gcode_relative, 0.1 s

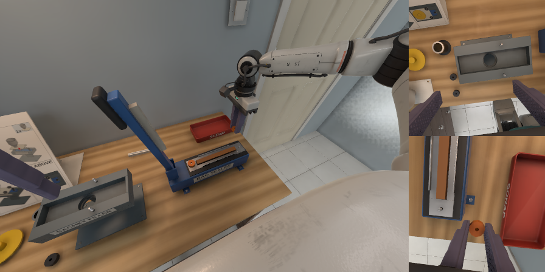R 479 -327 111, 1 0 -100, 100 -3 1, 27. L 340 250 272, 0 0 -100, 0 -100 0, 128. Base. Head -24 47. Camera 143 -32 517, 62 -28 -73, -41 -91 0

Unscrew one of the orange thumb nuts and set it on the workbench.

T1 G91 G1 X4.9 Y-1.0 Z-4.4 A0.4 B0.2 C-10.8 S0.0
